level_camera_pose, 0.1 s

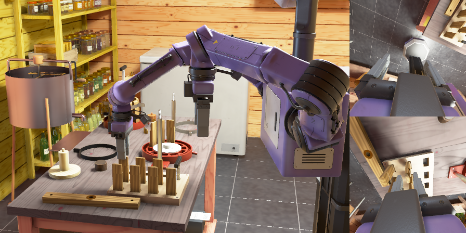R -174 585 1521, 0 100 0, 19 0 98, 30. L 70 371 1168, 0 100 0, -1 0 100, 94. Base. Camera 712, 0 28 96, 100 0 0
R456646630500600500519500598030 L517593542500600500499500600094 B500500500

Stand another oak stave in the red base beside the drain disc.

R456651631
